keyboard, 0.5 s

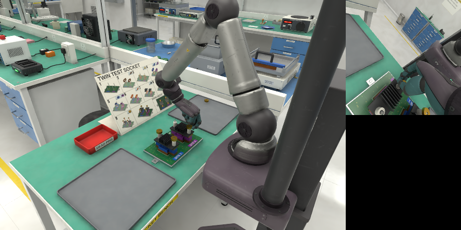R 85 577 847, 1 100 0, 95 -1 -32, 0, tips 26 47 120, 24 56 125, 7 63 127, -10 43 56, -22 42 51. Base. Camera 680, 1 53 85, 100 -1 0

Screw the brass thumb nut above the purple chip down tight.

> d5 r1 w4 q2 z38 thumb -1 -27 4 index 1 22 3 middle -1 22 3 ring 0 -3 10 little 1 -2 8
